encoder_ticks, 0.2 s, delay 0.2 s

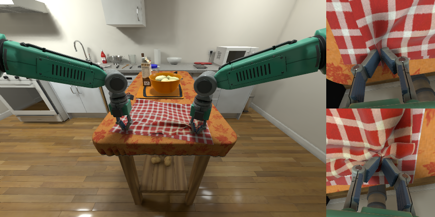R joints 126 22 50 101 -58 -64 85, 497 -148 915, 0 0 -100, -44 -90 0, 6. L joints 125 25 51 98 -60 -66 55, 514 174 917, 0 0 -100, -3 -100 0, 4. Torso joints 229. Base. Head 0 32. Camera 134 1 1254, 85 0 -53, 0 -100 0
3483,2295,2622,3195,1383,1324,3020,6,3465,2330,2633,3168,1362,1292,2671,4,229,0,0,2048,2049,2407

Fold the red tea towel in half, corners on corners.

3482,2294,2622,3194,1383,1324,3020,6,3467,2331,2634,3166,1365,1289,2669,0,229,0,0,2048,2050,2407
